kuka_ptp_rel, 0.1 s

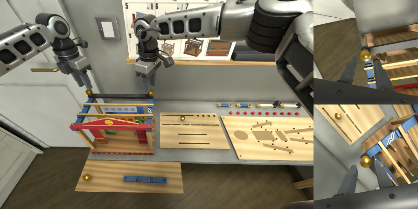R joints 104 9 -112 68 -69 78 -2, 518 -32 277, -1 0 -100, -83 55 0, 36. L joints 83 35 -74 69 81 -100 1, 551 236 282, -1 0 -100, -53 -85 1, 36. Torso joints 480. Base. Head -7 47. Camera 119 -10 593, 68 -8 -73, -12 -99 0

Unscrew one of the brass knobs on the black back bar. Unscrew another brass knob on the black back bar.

L: PTP_REL {A1 -0.03, A2 -0.01, A3 -0.02, A4 -0.06, A5 -0.02, A6 0.04, A7 -0.05}
